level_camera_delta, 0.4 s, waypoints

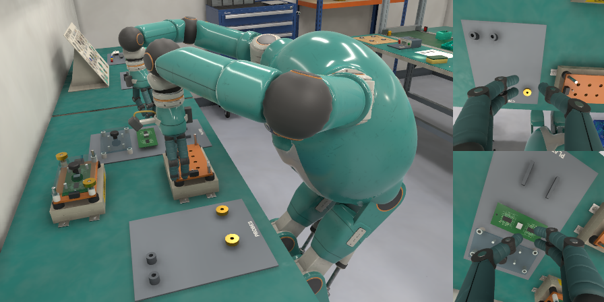R -279 438 1125, 5 100 1, 70 -3 -71, 18, tips 0 -18 146, 12 17 146, -12 17 147. L -124 397 688, 0 100 0, -27 0 96, 31, tips 0 25 146, 12 -23 147, -12 -24 147. Base. Camera 1347, -2 46 89, 100 5 0

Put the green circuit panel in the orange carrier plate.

R487543519500506500501t500500500i500500500m500500500 L500500500500500500501t500500500i500500500m500500500
